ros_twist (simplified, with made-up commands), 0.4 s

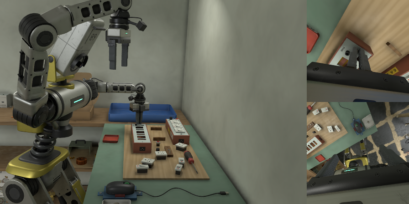R 323 -110 1291, 0 0 -100, 0 -100 0, 110. L 221 579 881, 0 0 -100, 73 68 0, 7. Base. Camera 660 -1086 1390, -20 95 -22, 97 22 5

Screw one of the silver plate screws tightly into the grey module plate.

right_twist: {linear: {x: 0.000, y: 0.000, z: 0.000}, angular: {x: 0.00, y: 0.00, z: 0.00}}
right_gripper: {position: 0.110}
left_twist: {linear: {x: 0.000, y: 0.000, z: 0.000}, angular: {x: 0.01, y: -0.01, z: -2.22}}
left_gripper: {position: 0.000}
cmd_vel: {linear: {x: 0.000, y: 0.000}, angular: {z: 0.000}}
